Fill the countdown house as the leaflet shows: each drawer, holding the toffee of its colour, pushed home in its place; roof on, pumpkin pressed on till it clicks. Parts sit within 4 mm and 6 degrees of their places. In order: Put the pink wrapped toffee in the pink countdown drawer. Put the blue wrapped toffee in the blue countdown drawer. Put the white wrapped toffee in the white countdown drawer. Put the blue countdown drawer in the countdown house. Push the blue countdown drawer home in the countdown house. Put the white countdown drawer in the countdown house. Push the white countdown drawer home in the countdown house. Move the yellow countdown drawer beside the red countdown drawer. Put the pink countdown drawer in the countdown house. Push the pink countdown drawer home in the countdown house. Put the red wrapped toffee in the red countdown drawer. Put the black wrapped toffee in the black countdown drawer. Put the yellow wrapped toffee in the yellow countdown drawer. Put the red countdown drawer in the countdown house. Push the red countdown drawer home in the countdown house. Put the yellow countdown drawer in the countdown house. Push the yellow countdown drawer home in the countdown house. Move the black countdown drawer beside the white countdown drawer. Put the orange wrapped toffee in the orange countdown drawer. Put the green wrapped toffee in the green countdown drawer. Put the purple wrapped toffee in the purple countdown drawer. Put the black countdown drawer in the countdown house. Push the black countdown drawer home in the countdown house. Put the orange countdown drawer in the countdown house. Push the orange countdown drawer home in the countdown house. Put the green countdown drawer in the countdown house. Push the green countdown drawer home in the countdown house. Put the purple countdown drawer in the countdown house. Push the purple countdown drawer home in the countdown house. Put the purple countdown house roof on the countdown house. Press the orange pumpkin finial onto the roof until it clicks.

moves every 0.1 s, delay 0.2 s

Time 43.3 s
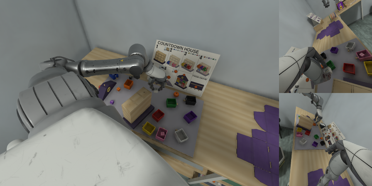C553 R631609276500600500460500592104t509490633i525612635m506613635r489613631e635573168 L527641361499600501401499514009t516467634i517434635m507451568r489453560e417596350 E551553

L531525454499528499500
L531524454499528500500
L530524453500528500500e551524501
L528524453500527499500e550524496
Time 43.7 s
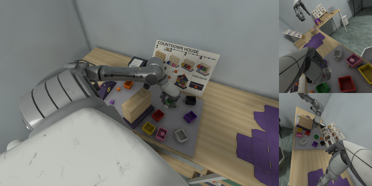C553 R631609275500600500460500592104t509490633i525612635m506613635r489613631e635573168 L542652342500600500416500555009t516467634i517434635m507451568r489453560e435604355 E551553

L526522453499525499500
R499499499 L523520457499523499500
L516514469500517500500
L510508480500510500500t503489497i501510497
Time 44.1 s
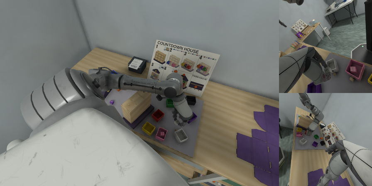C553 R631609275500600500460500592104t509490633i525612635m506613635r489613631e635573168 L554663322500600500446500584008t516467634i517434635m507451568r489453560e456613354 E551553

L504503490500505499500
L501501496
hold
hold
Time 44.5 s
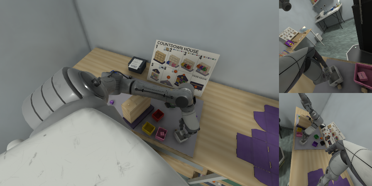C553 R631609275500600500460500592104t509490633i525612635m506613635r489613631e634573168 L559668312500600500462500593008t516467634i517434635m507451568r489453560e467616353 E551553

Lt503489497
Lt503489497
L499500500t503489497
L499504500t503489497
L499509500499499501500t503489497
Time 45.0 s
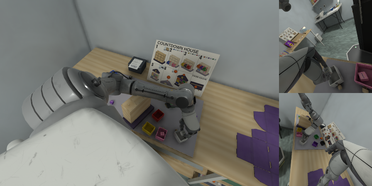C553 R631609275500600500460500592104t509490633i525612635m506613635r489613631e635573168 L560668312500600500462500593008t516467634i517434635m507451568r489453560e467617352 E551553

L500514501t503489497
L500516501500499501500t503492498i501508498
L500513500t501497499i500503499
L499508500t500501500i500499500
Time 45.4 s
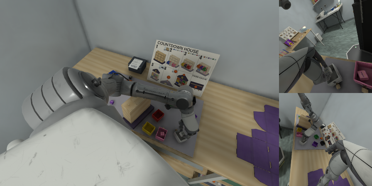C553 R631609275500600500460500592104t509490633i525612635m506613635r489613631e635573168 L560673313499600499461500592008t516467634i517434635m507451568r489453560e468618351 E551553

hold
Lt500501500i500499500
Lt500501500
Lt500503500i500498500
